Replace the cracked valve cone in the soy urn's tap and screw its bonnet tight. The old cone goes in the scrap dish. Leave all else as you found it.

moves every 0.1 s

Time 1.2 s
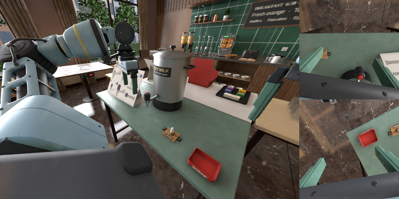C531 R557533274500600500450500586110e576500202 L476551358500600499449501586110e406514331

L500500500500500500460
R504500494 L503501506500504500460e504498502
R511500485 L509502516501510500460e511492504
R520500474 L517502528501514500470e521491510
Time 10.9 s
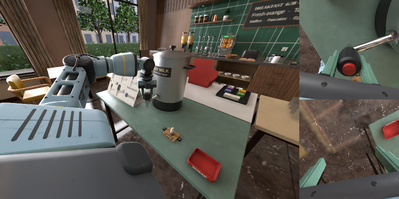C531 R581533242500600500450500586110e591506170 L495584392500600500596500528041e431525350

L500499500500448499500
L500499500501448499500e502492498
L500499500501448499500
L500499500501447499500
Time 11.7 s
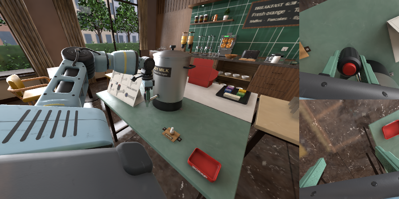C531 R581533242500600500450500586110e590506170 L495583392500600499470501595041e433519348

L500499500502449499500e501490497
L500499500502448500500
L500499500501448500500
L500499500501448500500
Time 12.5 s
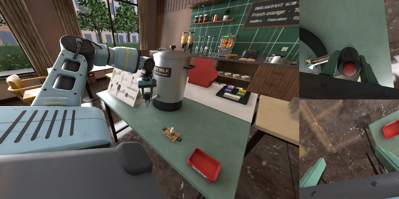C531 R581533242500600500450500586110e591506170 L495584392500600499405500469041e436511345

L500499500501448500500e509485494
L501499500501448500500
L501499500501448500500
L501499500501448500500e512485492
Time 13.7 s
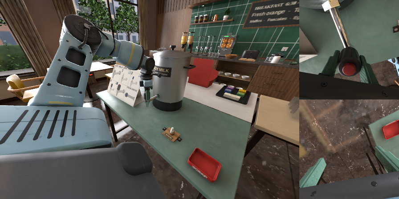C531 R581533242500600500450500586110e590506170 L495583392500600499521499402048e445500340

L500499500501524500500e495503502
L500501500500542500500
L500501500500551501500
L499500501500552501500
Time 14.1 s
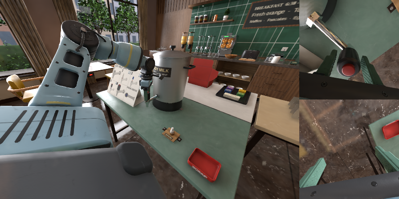C531 R581533242500600500450500586110e591506170 L495583392500600500468500405053e441504342

L500500500500551500500
L500500500500551500500e491512505
L500500500500551501500
L500500500500552501500
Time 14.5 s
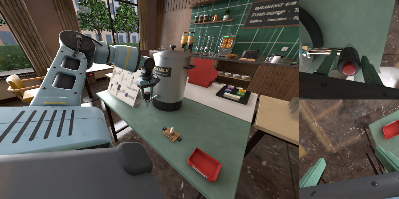C531 R581533242500600500450500586110e590506170 L495583392500600500410500456053e437509345

L499501500500552501500
L499501500500552501500
L500500500499551501500
L500500500499552501500e498508503
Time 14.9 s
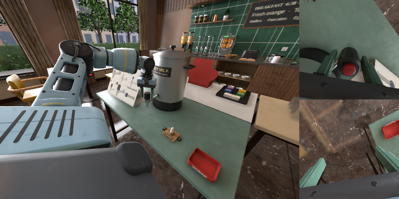C531 R581533242500600500450500586110e591506170 L495583392500600500406500533053e434515347

L500500500500552500500
L500500500500551500500
L500500500500551501500
L500500500500551501500
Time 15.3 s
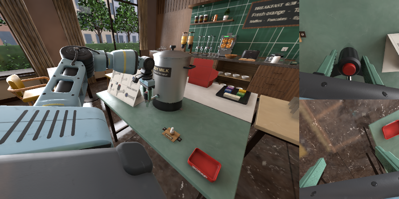C531 R581533242500600500450500586110e591506170 L495583392500600500457500590053e432519348

L500501500500552501500
L500501500500552501500
L500500500499551500500
L500500500500551500500
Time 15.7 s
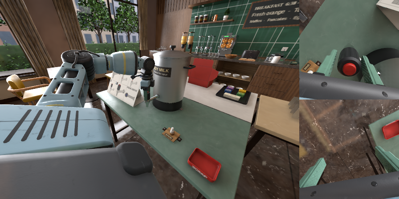C531 R581533242500600500450500586110e590506170 L495583392500600500534500594053e431522349

L500500500500552501500
L500500500500552501500
L500500500500551500500
L500501500500552500500
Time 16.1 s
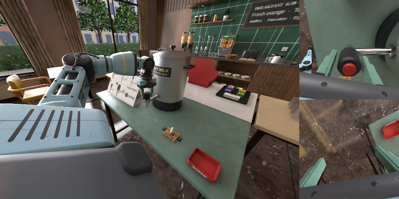C531 R581533242500600500450500586110e590506170 L494583392500600500590500543053e430525349

L500500500500552501500
L500500500500548501500
L500500500500530500500
L500500500500511500478
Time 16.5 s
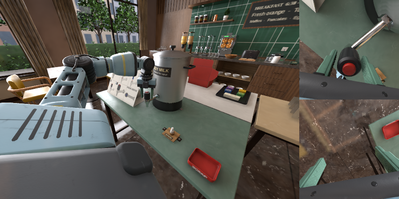C531 R581533242500600500450500586110e590506170 L494583392500600500598500479053e430526350

hold
L500500500500497500500
L500500500500479500500
L500500500500459499500
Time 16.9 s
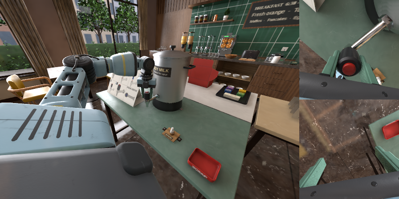C531 R581533242500600500450500586110e590506170 L495583392500600500598500482041e430526350

L500500500500449499500
L500500500500447499500
L500500500500448499500e501493498
L500500500500448499500
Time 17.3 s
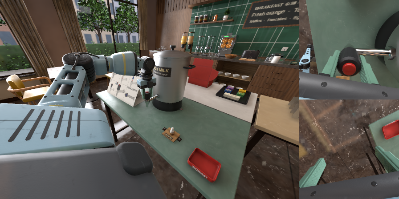C531 R581533242500600500450500586110e590506170 L495583392499600500578501563041e431523349

L500500500501448499500
L500500500501448499500
L500500500501448499500
L500500500501448499500
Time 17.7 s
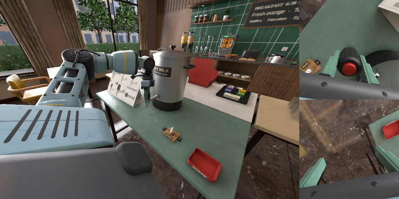C531 R581533242500600500450500586110e590506170 L495583392499600499520501598041e432521348

L500499500501448499500
L500499500502448499500
L500499500502448499500e501490497
L500499500502448499500
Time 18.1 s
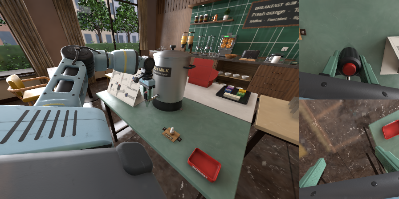C531 R581533242500600500449500586110e590506170 L495583392500600499436501577041e433518348

L500499500502448500500
L500499500501448500500
L500499500501448500500
L500499500501448500500e505487495
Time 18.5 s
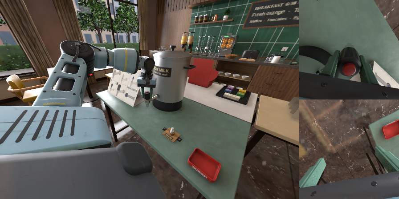C531 R581533242500600500450500586110e591506170 L495583392500600499400500508041e434514346

L500499500501448500500
L500499500501448500500
L500499500501448500500e509485494
L500499500501449500500
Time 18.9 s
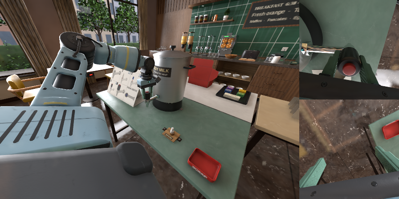C531 R581533242500600500450500586110e591506170 L495583392500600499419500442041e438508344

L500499500501448500500
L500499500501448500500
L500499500501449500500e514484493
L500499500501452500500
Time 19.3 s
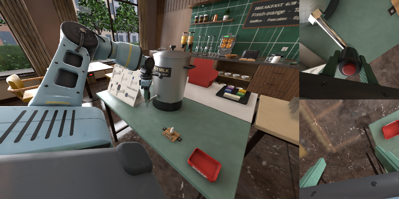C531 R581533242500600500450500586110e591506170 L495583392500600499494499400041e442502342

L500499500501470500500
L500499500501489501500
hold
hold
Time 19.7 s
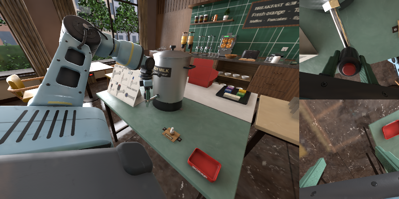C531 R581533242500600500450500586110e591506170 L495583392500600499521499402041e444500341

L500499500501501500512
L500499500501505500500
L500500500501523501500
L500500500500542501500
